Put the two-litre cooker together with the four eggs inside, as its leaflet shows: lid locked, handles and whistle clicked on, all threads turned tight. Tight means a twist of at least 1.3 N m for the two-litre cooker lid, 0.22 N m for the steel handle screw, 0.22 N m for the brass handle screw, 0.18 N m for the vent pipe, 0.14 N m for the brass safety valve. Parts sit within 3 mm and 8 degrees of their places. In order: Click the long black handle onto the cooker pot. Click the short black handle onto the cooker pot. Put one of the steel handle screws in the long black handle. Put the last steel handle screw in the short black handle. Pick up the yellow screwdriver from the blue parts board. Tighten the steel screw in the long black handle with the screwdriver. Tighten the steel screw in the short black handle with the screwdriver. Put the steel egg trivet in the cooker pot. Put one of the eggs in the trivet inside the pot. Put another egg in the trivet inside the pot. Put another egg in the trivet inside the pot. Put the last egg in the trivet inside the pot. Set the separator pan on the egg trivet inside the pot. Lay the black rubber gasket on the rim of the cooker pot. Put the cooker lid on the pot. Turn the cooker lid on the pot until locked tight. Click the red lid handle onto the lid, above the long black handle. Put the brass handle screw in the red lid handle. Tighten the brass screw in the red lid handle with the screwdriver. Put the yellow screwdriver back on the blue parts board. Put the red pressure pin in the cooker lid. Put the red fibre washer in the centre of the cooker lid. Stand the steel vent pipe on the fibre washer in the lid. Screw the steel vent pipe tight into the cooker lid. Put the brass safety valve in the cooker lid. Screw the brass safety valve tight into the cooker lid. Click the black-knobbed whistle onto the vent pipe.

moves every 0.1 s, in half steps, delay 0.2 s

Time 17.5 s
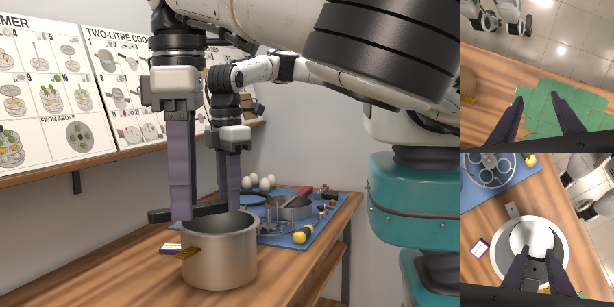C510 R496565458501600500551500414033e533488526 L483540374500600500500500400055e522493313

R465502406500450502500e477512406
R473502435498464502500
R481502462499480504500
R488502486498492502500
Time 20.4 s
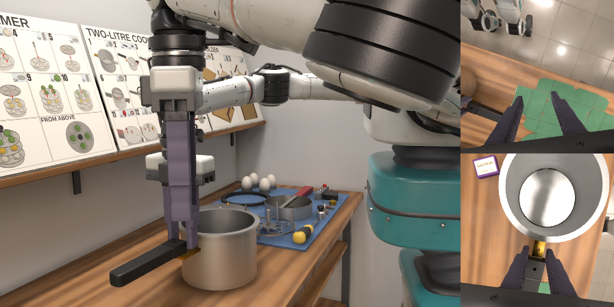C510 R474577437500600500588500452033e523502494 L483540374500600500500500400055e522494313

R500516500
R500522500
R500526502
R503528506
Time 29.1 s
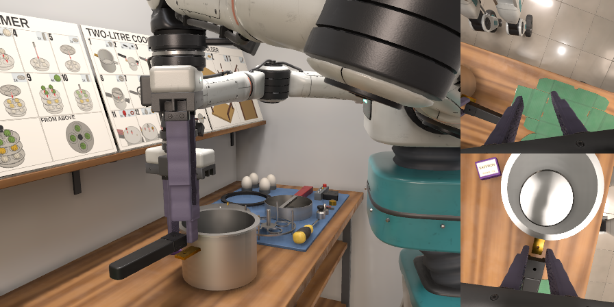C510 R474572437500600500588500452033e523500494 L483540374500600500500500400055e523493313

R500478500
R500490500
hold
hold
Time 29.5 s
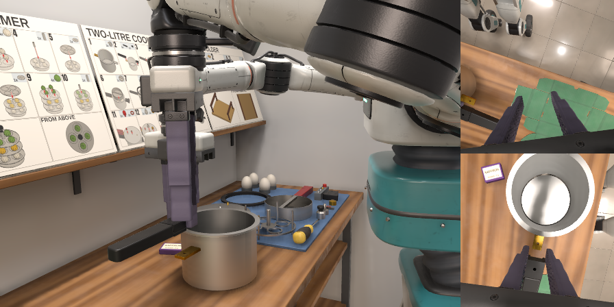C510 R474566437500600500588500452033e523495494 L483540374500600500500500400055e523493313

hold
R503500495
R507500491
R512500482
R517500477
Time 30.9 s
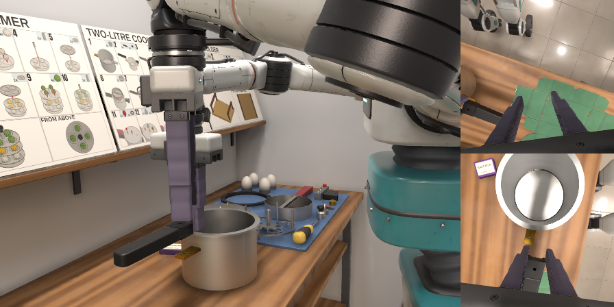C510 R478566432500600500588500452033e523495492 L483540374500600500500500400055e523493313

R485510520
R486518518
R490526514
R495532507
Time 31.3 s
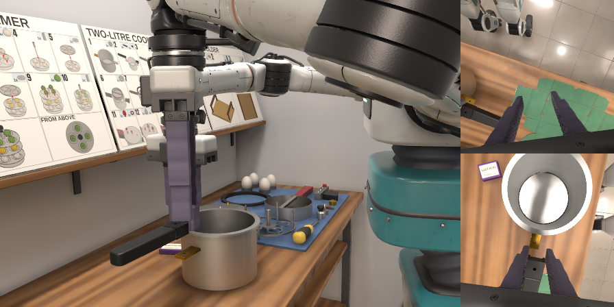C510 R475568436500600500588500452033e523496493 L483540374500600500500500400055e523493313

R498532502
R500526500
R500516498
hold
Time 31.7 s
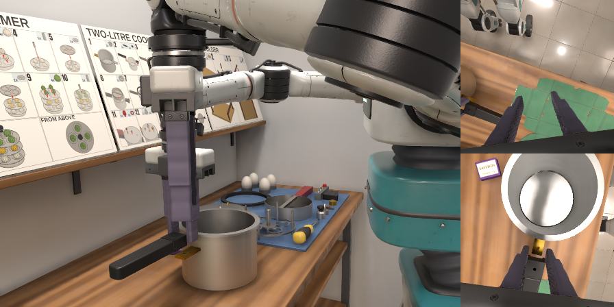C510 R474575437500600500588500452033e523500494 L483540374500600500500500400055e523493313

R500502500
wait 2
R500502500
R500504500498500498500
R500510500
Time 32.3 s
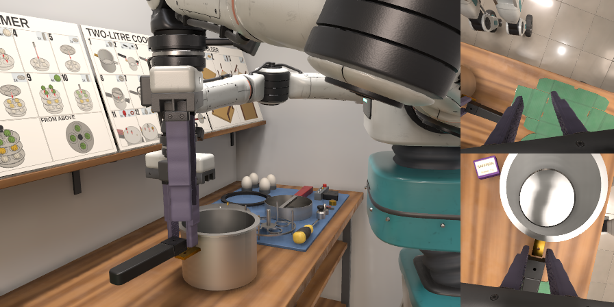C510 R474576437500600500588500452033e523501494 L483540374500600500500500400055e523493313

R500514500
R500516500e497502494
R500518498
R500516498
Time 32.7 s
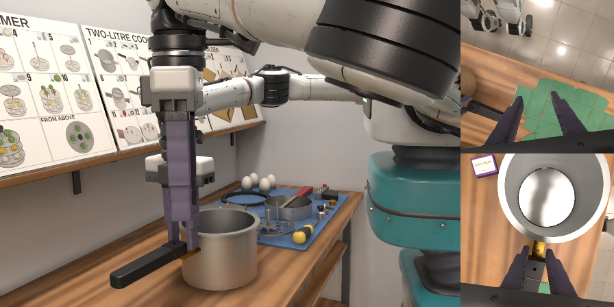C510 R474578437501600499588499452033e523502494 L483540374500600500500500400055e523493313

R500520500
R502524502
R503528504
R503532508
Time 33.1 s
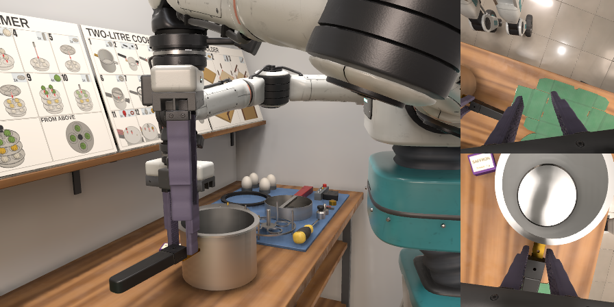C510 R474580437500600498588499452033e523503494 L484540374499600500500500400055e523493313

R505534509
R506534513
R508532517
R506528515 L498500502
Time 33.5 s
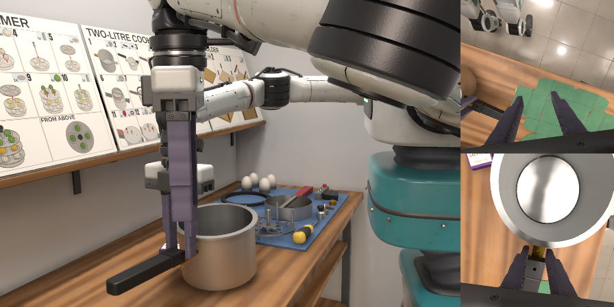C510 R473581435499600496587499452033e523504494 L484540374499600500500500400055e523493313

hold
hold
hold
hold
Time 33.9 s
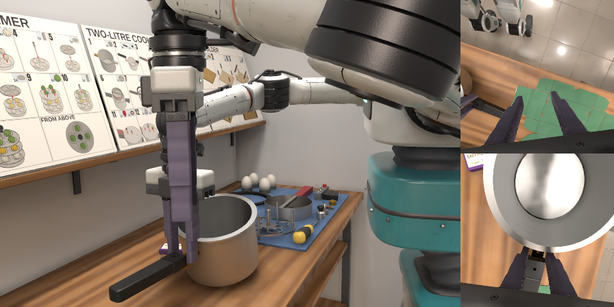C510 R474584436500600498588499452033e523505494 L484540374500600500500500400055e523493313

hold
R503514508
R503516508
hold
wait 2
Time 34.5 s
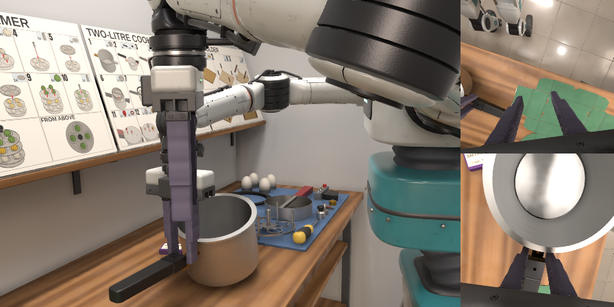C510 R474584436500600497588499452033e523505494 L484540374500600500500500400055e523493313

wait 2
R503508510
R503498510
R503482508
R501466504
R500454500
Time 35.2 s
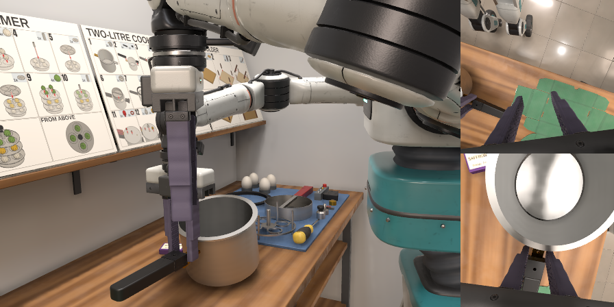C510 R474583437501600499588499452033e523505494 L484540374500600500500500400055e523493313

R500446500e502464502
R500448500
R500454500
R500466500
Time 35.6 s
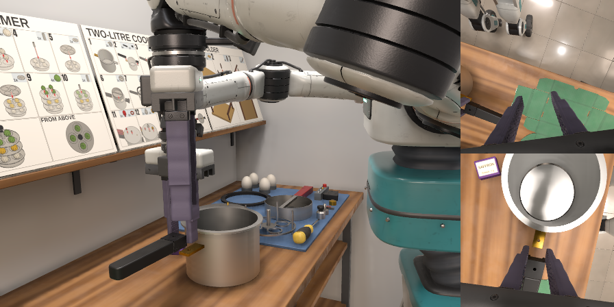C510 R474573437500600499588499452033e523499494 L483540374500600500500500400055e523493313

R500476500
R500490500
hold
hold
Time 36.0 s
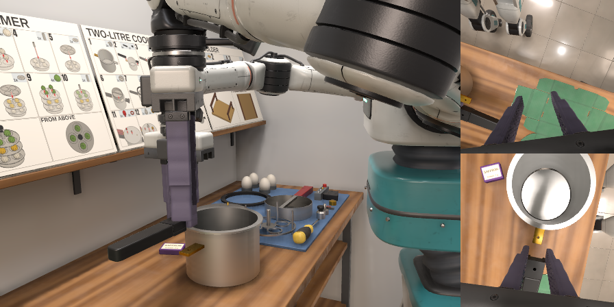C510 R474566437501600499588499452033e523495494 L483540374500600500500500400055e523493313

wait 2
R505502495500498500500
R514506488500496500500
R525510478500494500500
R532514471500492500500
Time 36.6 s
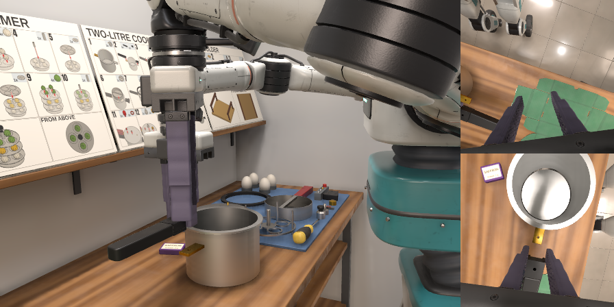C510 R474566437501600499588499452033e523495494 L483540374500600500500500400055e523493313

R540518466500490500500
R542520466498488500500
R542526468498488500500
R538534468500490500500e498512488
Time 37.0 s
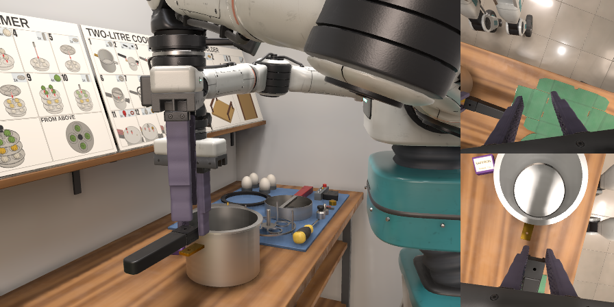C510 R481569431501600500591499458033e523496493 L483540374500600500500500400055e523493313

R535544473500490498500e498514484
R533548475498490498500
R531552479498492500500
R526552480500494502500
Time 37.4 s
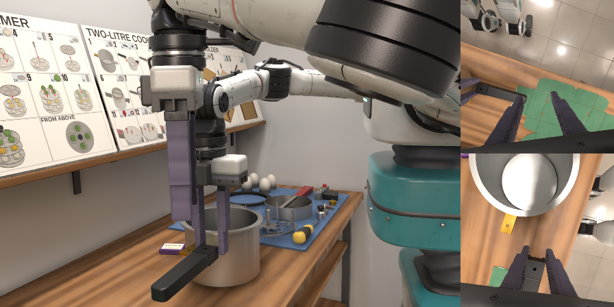C510 R489577424501600500594499465033e523499491 L483540374500600500500500400055e523493313

R520552485500496500500
R515550490498496500500
R507548495
R502546500
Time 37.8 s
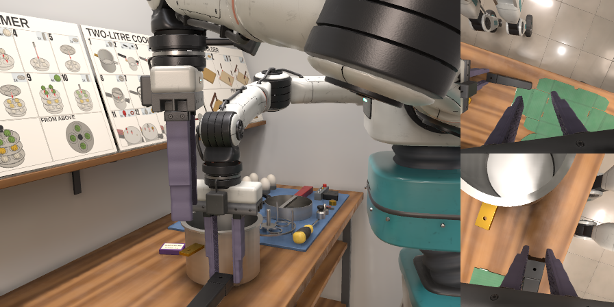C510 R495588420501600500595499470033e523505488 L484540374500600500500500400055e523493313

R500540500500500500500e501516492
R500534500
R498524498
R500518500
